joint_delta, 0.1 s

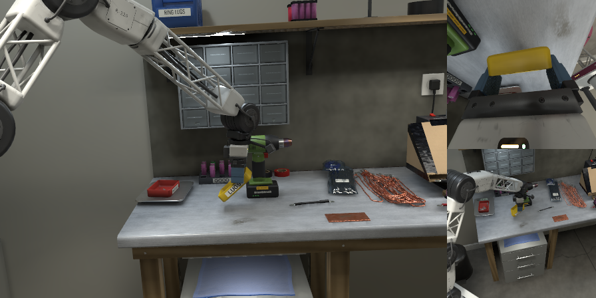R joints 1 17 14 97 2 56 48, 845 -10 113, -7 3 -100, -76 -65 4, 85. Camera -94 -948 504, 67 71 -22, 72 -69 -5

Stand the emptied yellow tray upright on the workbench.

R548540492461573582408496
